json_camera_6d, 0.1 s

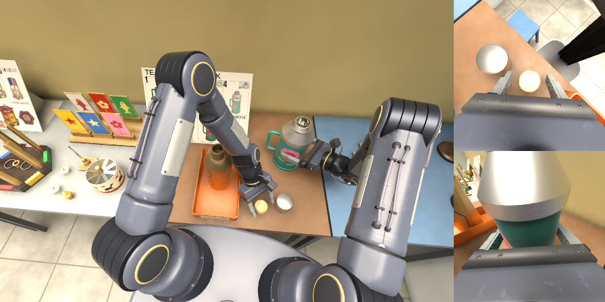R 249 -20 828, -73 -39 56, 66 -64 40, 103. L 124 195 768, 30 82 49, -82 49 -31, 72. Base. Head 13 58. Camera 798, 0 -53 -85
{"right": {"position": [0.249, -0.020, 0.828], "rotation": [-0.204, -0.660, -0.723, 0.655, -0.641, 0.400], "gripper": 0.103}, "left": {"position": [0.124, 0.195, 0.768], "rotation": [0.490, 0.310, -0.815, -0.817, 0.489, -0.306], "gripper": 0.072}, "base": [0.000, 0.000, 0.000], "head": [0.226, 1.012]}

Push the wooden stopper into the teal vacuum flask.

{"right": {"position": [0.249, -0.019, 0.828], "rotation": [-0.207, -0.661, -0.721, 0.653, -0.642, 0.401], "gripper": 0.093}, "left": {"position": [0.124, 0.196, 0.771], "rotation": [0.489, 0.310, -0.815, -0.817, 0.489, -0.304], "gripper": 0.072}, "base": [0.000, 0.000, 0.000], "head": [0.223, 1.009]}
